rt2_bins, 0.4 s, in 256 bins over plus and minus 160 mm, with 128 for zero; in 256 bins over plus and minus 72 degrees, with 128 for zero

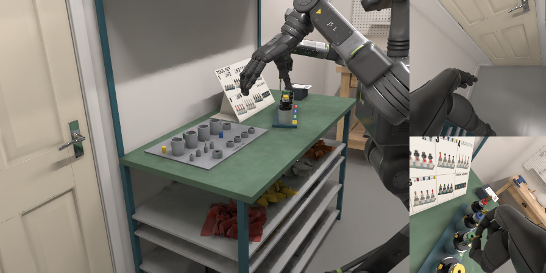R 304 -629 229, -3 -6 -100, -10 -99 6, 0, tips 19 36 106, 20 54 107, 6 45 62, -10 43 56, -22 42 51. L 406 291 423, 0 0 -100, -97 -25 0, 96, tips 15 12 123, 21 -106 124, 4 -106 125, -13 -107 122, -28 -104 102. Base. Camera 437 1245 668, 13 -92 -37, -99 -12 -5

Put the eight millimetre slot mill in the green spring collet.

0 105 101 124 127 128 123 254 128 128 128 128 128 128 128 128 128 128 128 128 128 128 128 128 128 128 128 128 128 0 128 128 128 128 128 128 128 128 128 128 128 128 128 128 128 128 128 128
